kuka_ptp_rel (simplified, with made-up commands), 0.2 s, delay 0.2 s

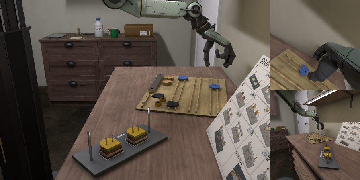R joints -26 41 44 -16 -50 27, 766 305 134, 0 0 -100, 100 9 0, 61, tips 20 16 149, 31 96 150, 9 96 150, -13 49 79. Torso joints 825. Base. Camera 737 -925 452, -27 90 -35, 96 28 -2

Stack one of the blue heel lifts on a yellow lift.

PTP_REL {A1 0.00, A2 0.27, A3 -1.31, A4 -0.24, A5 1.03, A6 0.37}
GRIP(61.3)
SET_torso({t1 -20.0})
